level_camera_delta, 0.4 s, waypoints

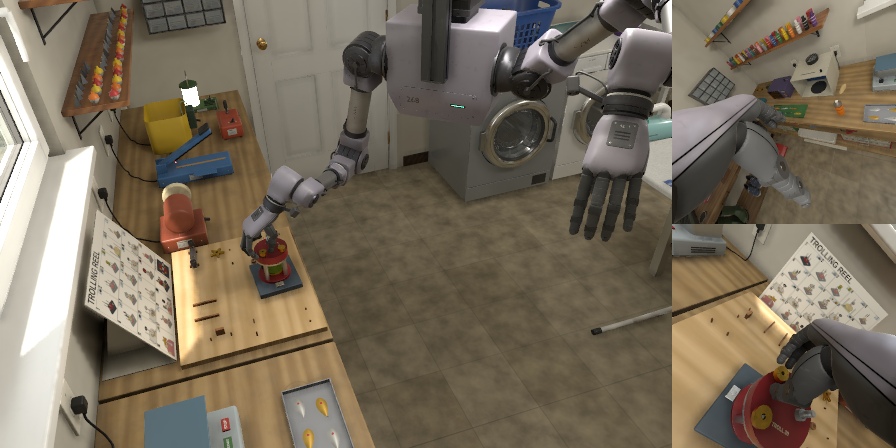R -280 972 1221, 0 100 1, -91 1 -41, 30, tips 14 24 124, 22 68 125, 5 70 125, -11 40 63, -27 39 56. L 348 492 682, 0 100 0, 48 0 88, 96, tips 15 12 123, 26 -105 124, 5 -106 125, -16 -106 122, -40 -102 103. Base. Camera 1127, -4 59 81, 100 7 0

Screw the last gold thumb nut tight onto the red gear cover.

R501499501499401499499t500500500i500500500m500500500r500500503l500499503 L500500500 B500500500
